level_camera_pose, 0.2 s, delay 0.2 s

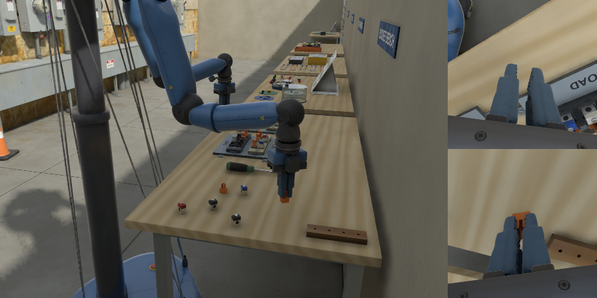R 170 480 966, 0 100 0, 96 0 26, 9. L 4 467 1854, 0 100 1, 82 0 57, 14. Base. Camera 564, 0 34 94, 100 0 0
R543620492500600500596500526009 L501617714500600501582500557014 B500500500

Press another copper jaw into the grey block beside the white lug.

R538616516500600501590499544000
